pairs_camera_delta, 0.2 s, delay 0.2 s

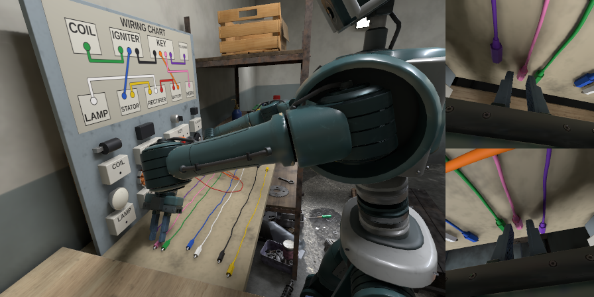R -8 66 1193, 24 59 77, -95 -3 31, 22. L -193 261 657, -12 96 -24, 95 4 -31, 22. Base. Camera 471, -6 -94 -32

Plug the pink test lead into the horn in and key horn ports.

R: position x=+0 y=+6 z=+3 rotation rx=+0.1 ry=-0.1 rz=+0.1 | L: position x=+1 y=+8 z=+3 rotation rx=+0.1 ry=+0.1 rz=+0.1 | base forward=+0 left=+0 turn_left=+0.0
